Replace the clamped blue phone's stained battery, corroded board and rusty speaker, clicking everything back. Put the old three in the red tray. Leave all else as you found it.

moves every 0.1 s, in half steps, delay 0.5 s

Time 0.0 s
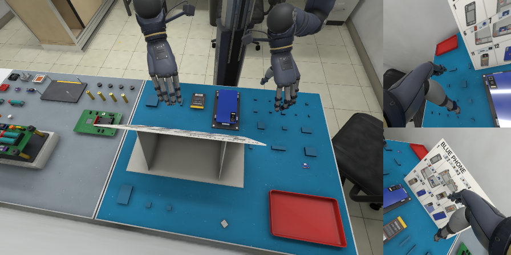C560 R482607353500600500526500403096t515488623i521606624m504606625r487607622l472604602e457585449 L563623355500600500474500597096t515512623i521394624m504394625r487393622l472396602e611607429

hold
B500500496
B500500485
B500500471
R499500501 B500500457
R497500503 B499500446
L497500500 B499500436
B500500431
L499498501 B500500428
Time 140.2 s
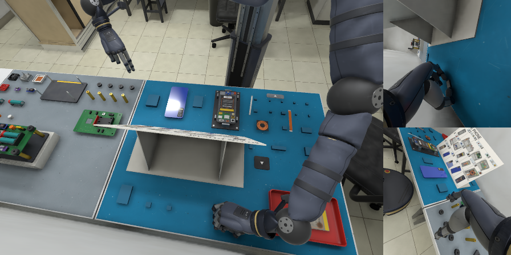C560 R423633413500600499554499416095t515492624i524601626m506602625r490540566l479539560e445575500 L519661257466586461576500435012t517472607i517434608m506456574r490460566l478461560e586582317

Lt500496501i500504501
Lt501500500i500500501
Lt501498498i501502498m500500499r500500499l500500499
Lt501496497i501504497m500500497r500500497l500500497
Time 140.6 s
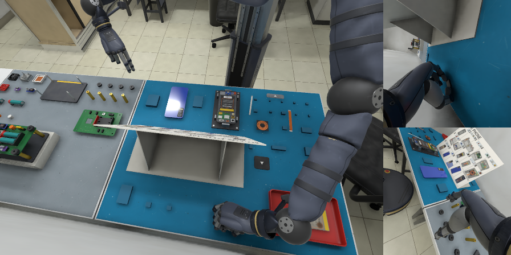C560 R423633413500600499554499416095t515492624i524601626m506602625r490540566l479539560e445575500 L519661258466586461576500435008t517469606i518437607m506457574r490460566l479461559e586582317

Ll501500497
L500498500t500495498i501506498m500500497r500500497
L500494500m500500497r500500497l501499497
L500486500m500500497
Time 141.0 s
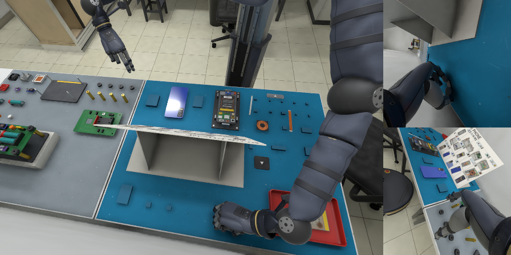C560 R423633413500600499554499416095t515492624i524601626m506602625r490540566l479539560e445575500 L519661258466586461576500435007t517469607i518439609m506457574r490460566l479461560e586581317

L500480500m500500497r500500497e521488493
L500476500m500500497r500500497l500500498e521486493
L500478500
L499486501m500500497r500499498l500500498
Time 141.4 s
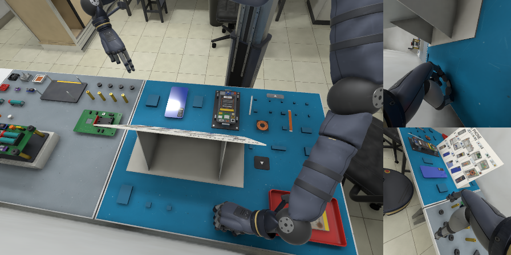C560 R423633413500600499554499416095t515492624i524601626m506602625r490540566l479539560e445575500 L519661257466586461576500435007t518469606i518438608m506457571r490460563l479461557e586582317

L500494500
hold
Li501506497m500499498r499499499l500499499
hold
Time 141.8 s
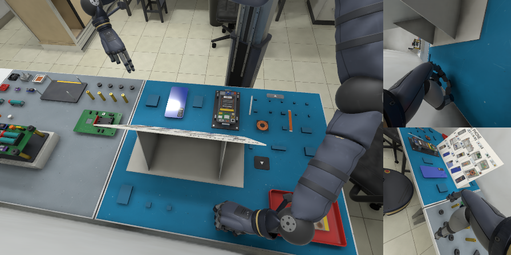C560 R423633413501600499554499416095t515492624i524601626m506602625r490540566l479539560e445575500 L519657257466586461576500435007t518469607i518438608m506456567r490460559l479460554e590580316

hold
L524488510r500499499l500499499
L552476519
L576472530
L588472540500500500500
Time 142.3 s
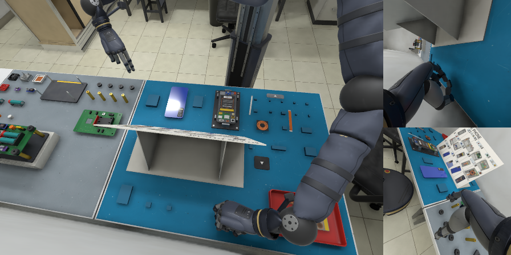C560 R423633413500600499554499416095t515492624i524601626m506602625r490540566l479539560e445575500 L518655257466586461576500435007t518469607i518438608m506456563r490459557l479459552e591579316

L595476547
L594482551e596450530
L584488564500498500500e588442532
L571490576500496500500e581438536
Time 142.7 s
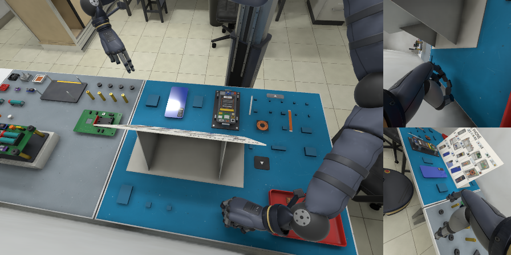C560 R423633413501600499554499416095t515492624i524601626m506602625r490540566l479539560e445575500 L524653259466586461576500435007t518469607i518438608m506455563r490458556l478458551e599578317

L556494590501496501500e570436533
L543496600501496501500
L529500605
L520502608500496500500
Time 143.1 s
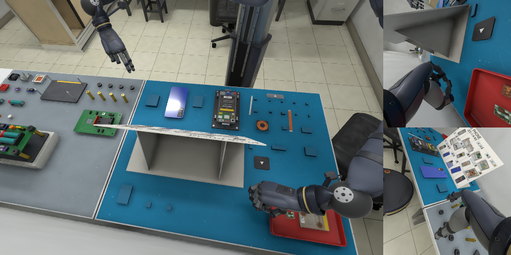C560 R423633413501600499554499416095t515492624i524601626m506602625r490540566l479539560e445575500 L544647269467586461576500435007t518469607i518438608m506455563r490458556l478458551e621569323

L516502609e535468536
L516500609500496500500e532480545
L516502609e534488556
L516502609503496500500
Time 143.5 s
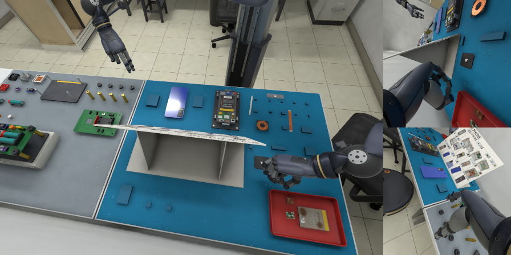C560 R423633413501600499554499416095t515492624i524601626m506602625r490540566l479539560e445575500 L557646288468586460578500437007t518469607i518438608m506455563r490458556l478458551e637555330

L512500611
L505500609500496500500
L482502603
L457502594501496501500
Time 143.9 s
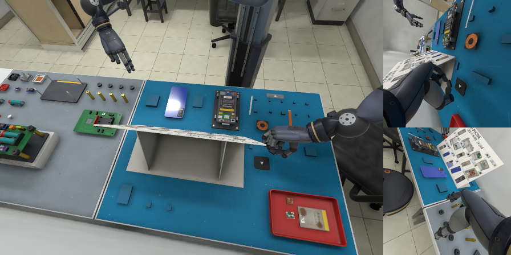C560 R423633413501600499554499416095t515492624i524601626m506602625r490540566l479539560e445575500 L562646314469585458580500440007t518469607i518438608m506455563r490458556l478458551e644547338

L446500565e470526446
L445500538500498500500t500497499r500499500e464536451
L446500527t500498500i500501500e468542470
L451500522501498499500t499503502i499498502m500501512r500502510l501503509
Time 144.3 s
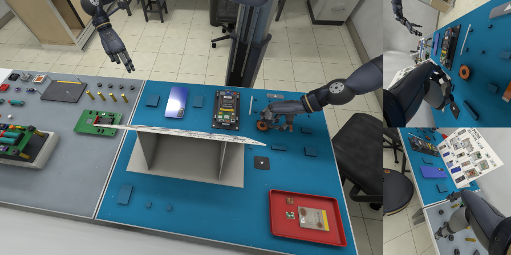C560 R423633413500600499554499416095t515492624i524601626m506602625r490540566l479539560e445575500 L564646338470586458582500443007t518469607i518438608m506455563r490458556l478458551e650545349

L474500514t500501501i500501501m500501510r500503509l501503508
Lt499502501i499498501m500500509r500502508l501502507
Lt500498500i500501500r500500502
Lt500500501i500499501m500500501
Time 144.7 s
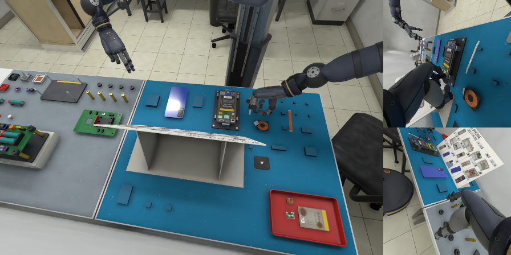C560 R423633413500600499554499416095t515492624i524601626m506602625r490540566l479539560e445575500 L553646351471585457583500444000t518464604i519444606m506455563r490457556l478458551e645551340

L501500499501496501500t500499501m500500501r500500501
L503500497506482503500t500503501i499496501e504504513
L503502497510470504500t500507502i499492500
L502502496511464506500t500510502i499490500
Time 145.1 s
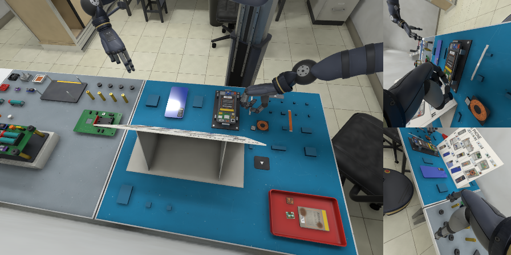C560 R423633413500600499554499416095t515492624i524601626m506602625r490540566l479539560e445575500 L548646353472586457584500445000t518465606i519444607m506457573r490460565l479461559e641556338

L503502494510464504500t500507500i499493500
L506502494511464503500
L504502493511464506500
L503502494511466506500t500501499
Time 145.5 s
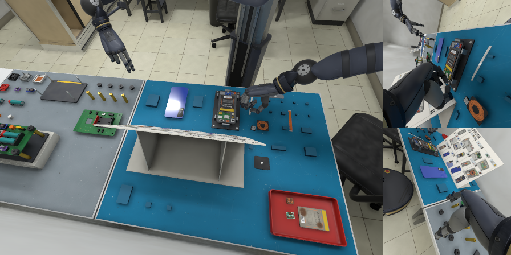C560 R423633413500600499554499416095t515492624i524601626m506602625r490540566l479539560e445575500 L548646353474587457588503453002t517465607i518441608m506456574r490460566l479461559e642556339

L504502496511466506500
L503502494510464504500
L504502493510464504500
L504502493511464506500
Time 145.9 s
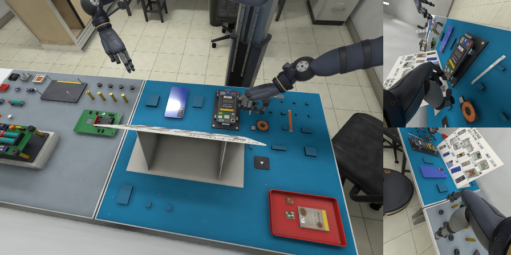C560 R423633413500600499554499416095t515492624i524601626m506602625r490540566l479539560e445575500 L550647352483590459597509479014t517473607i517433608m506456574r490460566l479461559e644559347

L506502494513466505500e502514542
L504502496511466503500e501516544
L503502494510464504500
L503502494511464506500
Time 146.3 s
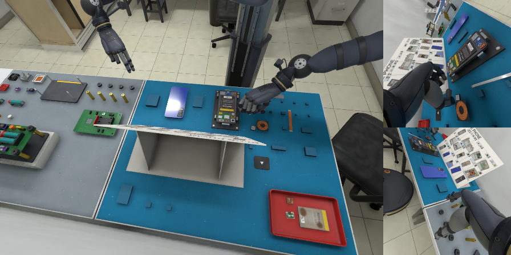C560 R423633413500600499554499416095t515492624i524601626m506602625r490540566l479539560e445575500 L551647351490592463599514507015t518474606i517433608m506456574r490460566l479461559e646562355

L504504493511464506500
L504504493510466504500
L504504493510466504500
L504504496513464505500
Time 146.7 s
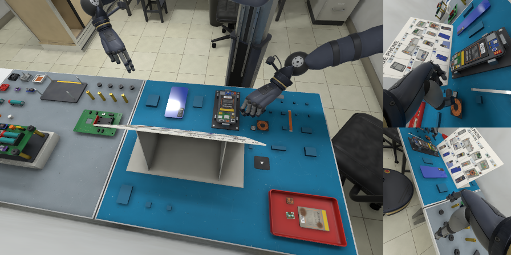C560 R423633413500600499554499416095t515492624i524601626m506602625r490540566l479539560e445575500 L552648350496595470593515534015t518474606i517433608m506456574r490460566l479461559e647565364

L504504496513464505500e488518542
L504504493510466504500
L504504493510466504500
L503506494511464506500
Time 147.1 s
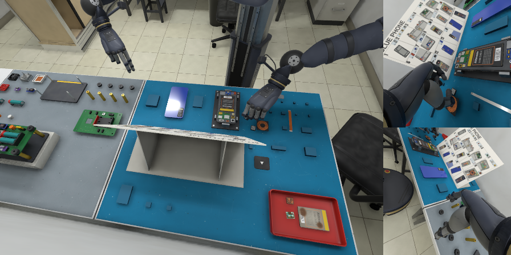C560 R423633413500600499554499416095t515492624i524601626m506602625r490540566l479539560e445575500 L553649349498597476582515556015t518474606i517433608m506456574r490460566l479461559e646569372

L503506494511464506500
L504506496511466503500
L504506496511466503500
L502506496511464506500e475520538
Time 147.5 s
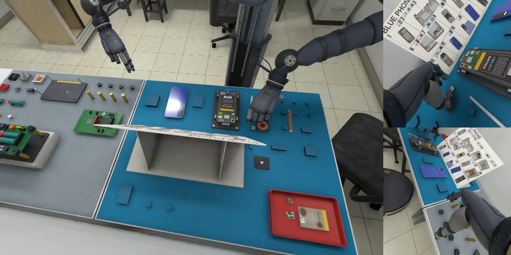C560 R423633413500600499554499416095t515492624i524601626m506602625r490540566l479539560e445575500 L554650348500599486561511579015t518474606i517433608m506456574r490460566l479461559e643572380

L502512496510468504500
L503524497506480503500
L503530497
L501520499500498500500
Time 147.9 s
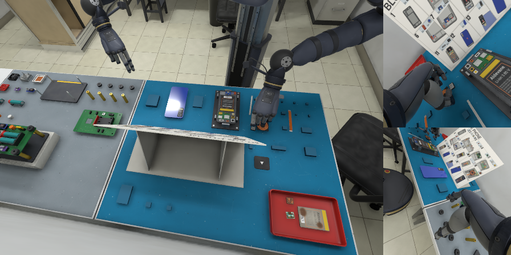C560 R423633413500600499554499416095t515492624i524601626m506602625r490540566l479539560e445575500 L555651347499600495537505593015t518474606i517433608m506456574r490460566l479461559e640576387

hold
hold
hold
hold
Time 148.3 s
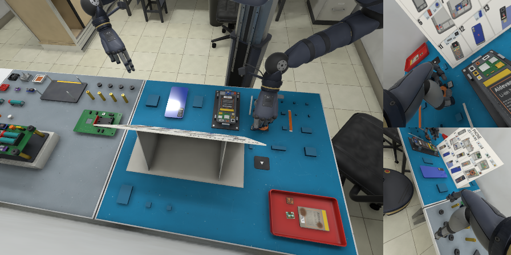C560 R423633413500600499554499416095t515492624i524601626m506602625r490540566l479539560e445575500 L555655346496600500518500598015t518474606i517433608m506456574r490460566l479461559e635580394

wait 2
L503514489501502501500
L503526480
L502524482501502501500
L500518492
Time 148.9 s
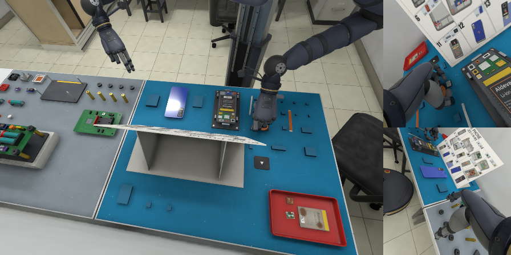C560 R423633413500600499554499416095t515492624i524601626m506602625r490540566l479539560e445575500 L555657346496600500518500598015t518474606i517433608m506456574r490460566l479461559e634581394

hold
hold
hold
hold
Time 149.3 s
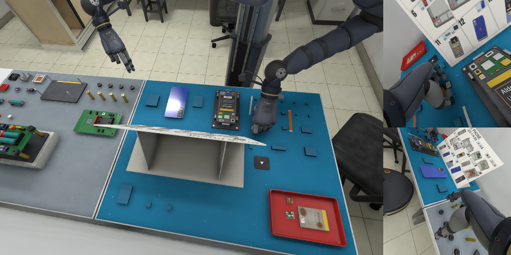C560 R423633413500600499554499416095t515492624i524601626m506602625r490540566l479539560e445575500 L555660344496600501519500598015t518474606i517433608m506456574r490460566l479461559e634582391

hold
Lt500492500i501505500
Lt500489500
Li501505500
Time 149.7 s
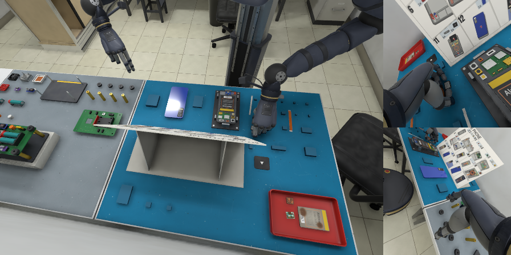C560 R423633413500600499554499416095t515492624i524601626m506602625r490540566l479539560e445575500 L555662343495600501519499598015t518474606i517433608m506456574r490460566l479461559e634583390

Li500505500
Lt500504499i500504498r500500499
Lt501502497i501506496m500500497r500500497l500499498
Lt500499497i501506496l500500497
Lm500500497r500500497
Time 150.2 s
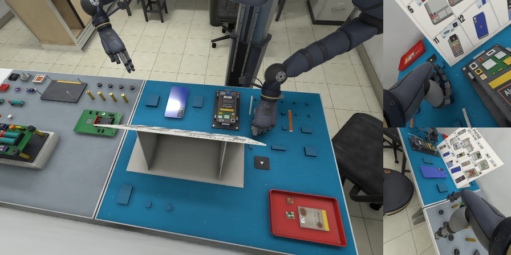C560 R423633413500600499554499416095t515492624i524601626m506602625r490540566l479539560e445575500 L555662343495600501519499598007t517469607i518436608m506456574r490460566l479461559e634583390

Lt500494498i501505499m500500497r500500497l501500498
L497496500m500500497r500500497l501499498
L496490501m500500497r500500497l501499498e500500506
L496486501m500500497r500500497l500500498e501498507
